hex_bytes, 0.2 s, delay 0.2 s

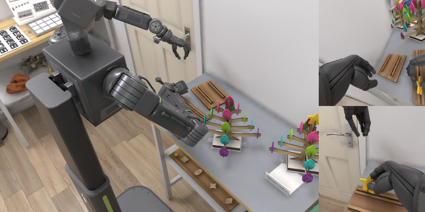R -53 1073 1243, -24 78 58, 87 -9 49, 0, tips 12 35 103, 18 49 105, 3 47 105, -10 61 102, -23 63 92. L -13 958 1344, 9 98 -18, -99 11 10, 14, tips 10 -28 104, 17 -55 106, 3 -54 106, -11 -61 102, -23 -63 92. Base. Camera 1139, -9 69 72, 99 13 0

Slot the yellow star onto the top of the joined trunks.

95086B60C8308067C4FE78118267F77F67DD7FF800800800800800800800800800800800800800800800D3D800800800800800800800800800800800800800800800800800800
